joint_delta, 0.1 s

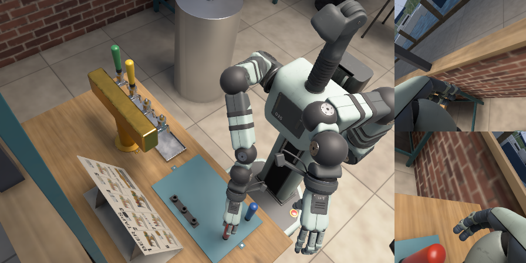R joints 124 -14 47 93 24 4 -19, 478 141 162, -1 0 -100, 76 65 0, 44, tips 12 11 104, 20 68 105, 5 68 105, -9 34 55. L joints 166 5 17 71 74 -47 -13, 498 304 542, 1 0 -100, -66 -75 0, 81, tips 13 10 103, 18 -89 104, 3 -89 105, -11 -90 102. Torso joints 691. Base. Camera 862 337 1237, -39 -43 -81, -80 60 7

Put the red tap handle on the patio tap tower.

R496499498499499503500499t500501500i500499500m500499500r500500500 B500500500
